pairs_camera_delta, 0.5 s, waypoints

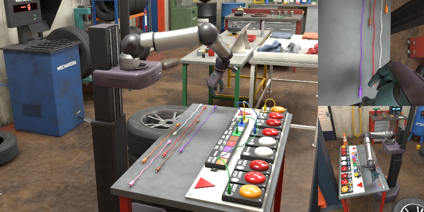R 334 -72 2200, 29 67 68, -80 56 -21, 12, tips 15 27 124, 15 66 125, 7 43 75, -10 40 66, -21 39 59. Base. Camera 764, -2 -94 -33

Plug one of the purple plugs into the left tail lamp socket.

position x=-6 y=+27 z=+56 rotation rx=+21.5 ry=+17.9 rz=+24.0 grip=+1 thumb thumb_x=+0 thumb_y=+0 thumb_z=+0 index index_x=+0 index_y=+0 index_z=+0 middle middle_x=+0 middle_y=+0 middle_z=+0 ring ring_x=+0 ring_y=+0 ring_z=+0 little little_x=+0 little_y=+0 little_z=+0 | base forward=+0 left=+0 turn_left=+0.0
